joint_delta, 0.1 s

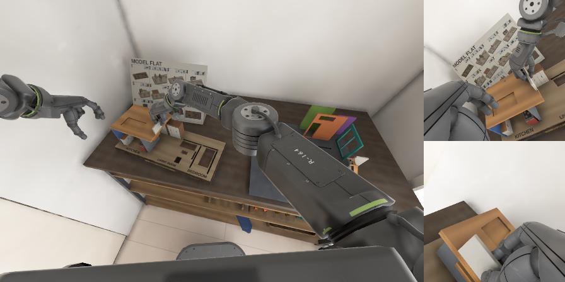R joints 79 -13 -95 29 124 -45 -55, 600 191 168, 4 16 -99, 18 97 17, 0, tips 13 31 104, 18 45 106, 4 43 105, -12 39 102, -23 39 91. L joints 113 86 -99 129 79 -69 36, 443 310 329, -1 0 -100, -99 17 1, 62, tips 13 -2 104, 20 -76 105, 5 -76 105, -8 -34 55, -18 -33 50. Torso joints 758. Base. Camera 129 -1 640, 61 -4 -79, -6 -100 0

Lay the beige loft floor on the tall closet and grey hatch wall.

R500500500500500500499499t500499500i500501500m500501500r500501500l500501500 L500500500500500500500499t500499500i500500500m500500500l500500500 B500500500
